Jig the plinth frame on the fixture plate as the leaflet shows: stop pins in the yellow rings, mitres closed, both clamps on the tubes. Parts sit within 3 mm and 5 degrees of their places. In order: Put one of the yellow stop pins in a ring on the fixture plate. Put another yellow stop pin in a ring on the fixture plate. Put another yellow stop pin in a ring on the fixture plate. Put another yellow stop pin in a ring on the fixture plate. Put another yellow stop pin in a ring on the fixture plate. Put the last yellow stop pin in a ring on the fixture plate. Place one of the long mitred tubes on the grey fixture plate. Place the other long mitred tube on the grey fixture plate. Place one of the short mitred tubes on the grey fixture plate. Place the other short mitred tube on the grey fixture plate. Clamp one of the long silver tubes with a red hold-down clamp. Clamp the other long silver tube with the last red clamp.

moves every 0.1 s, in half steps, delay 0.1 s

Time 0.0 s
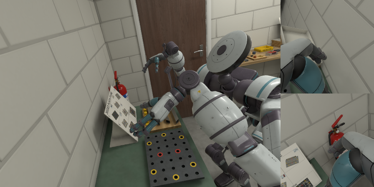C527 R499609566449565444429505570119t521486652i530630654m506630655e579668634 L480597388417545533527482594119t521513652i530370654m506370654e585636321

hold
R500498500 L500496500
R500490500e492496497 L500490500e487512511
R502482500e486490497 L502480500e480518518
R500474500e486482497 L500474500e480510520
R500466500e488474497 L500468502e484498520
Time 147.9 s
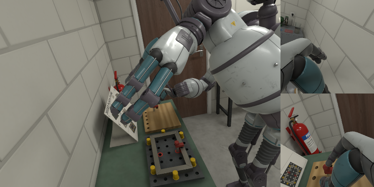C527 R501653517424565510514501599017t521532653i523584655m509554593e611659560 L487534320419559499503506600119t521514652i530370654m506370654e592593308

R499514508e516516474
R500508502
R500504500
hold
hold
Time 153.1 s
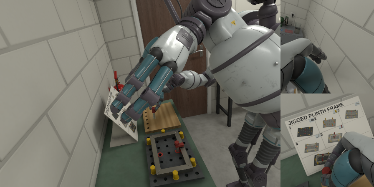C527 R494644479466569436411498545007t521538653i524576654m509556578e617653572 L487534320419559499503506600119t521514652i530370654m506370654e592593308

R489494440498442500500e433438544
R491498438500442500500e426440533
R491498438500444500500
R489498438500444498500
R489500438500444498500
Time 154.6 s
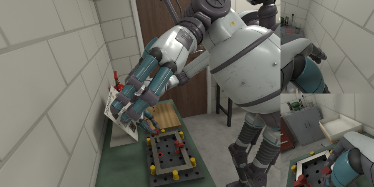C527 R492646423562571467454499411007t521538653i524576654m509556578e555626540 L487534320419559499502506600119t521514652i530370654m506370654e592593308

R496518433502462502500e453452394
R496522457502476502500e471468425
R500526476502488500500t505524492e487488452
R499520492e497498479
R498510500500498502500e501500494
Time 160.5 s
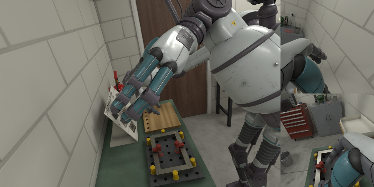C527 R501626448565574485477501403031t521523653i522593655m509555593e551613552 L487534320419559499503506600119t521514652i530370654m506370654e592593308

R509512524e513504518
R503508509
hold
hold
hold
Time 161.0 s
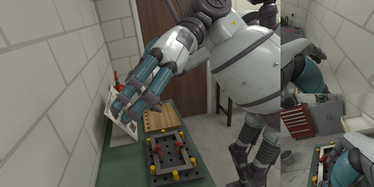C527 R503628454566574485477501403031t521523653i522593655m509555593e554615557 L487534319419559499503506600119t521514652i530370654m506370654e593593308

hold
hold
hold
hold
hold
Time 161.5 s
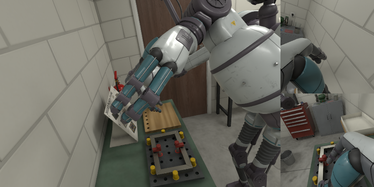C527 R503628454566573486478501403031t521523653i522593655m509555593e554615557 L487534320419559499503506600119t521514652i530370654m506370654e593593308

hold
hold
hold
hold
hold
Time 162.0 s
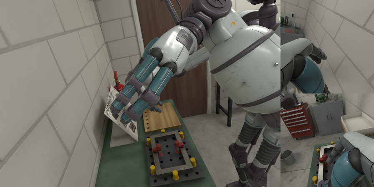C527 R503628454566573486478501403031t521523653i522593655m509555593e554615557 L487534320419559499503506600119t521514652i530370654m506370654e593593308

done
